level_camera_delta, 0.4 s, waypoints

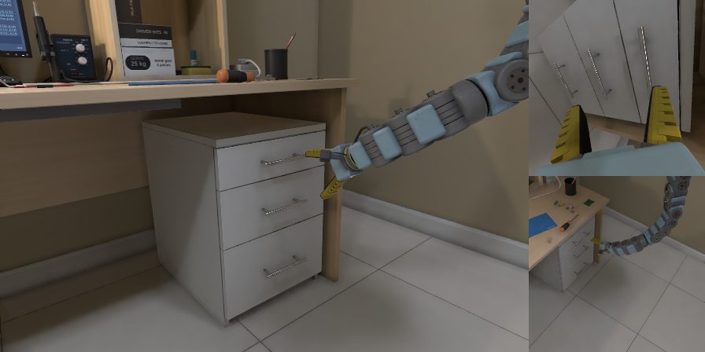R 137 268 900, -53 50 69, -30 -87 39, 92. Base. Camera 446, -1 28 96, 100 2 0

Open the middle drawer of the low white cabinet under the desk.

R500586500500500500501
